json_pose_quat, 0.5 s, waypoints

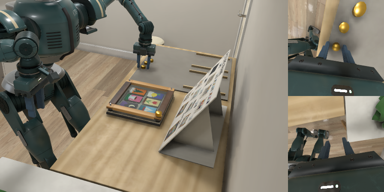R 326 -333 975, 1 2 -100, 31 -95 -2, 40. L 239 434 821, 0 1 -100, 93 37 0, 40. Base. Camera 994 -841 1504, -43 75 -51, 84 53 7
{"right": {"position": [0.326, -0.333, 0.975], "rotation": [0.009, -0.988, -0.157, -0.005], "gripper": 0.040}, "left": {"position": [0.239, 0.434, 0.821], "rotation": [0.003, -0.563, -0.827, -0.003], "gripper": 0.040}, "base": [0.000, 0.000, 0.000]}

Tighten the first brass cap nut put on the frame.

{"right": {"position": [0.326, -0.333, 0.974]}, "left": {"position": [0.240, 0.435, 0.821], "rotation": [0.000, -0.563, -0.827, -0.006], "gripper": 0.001}}
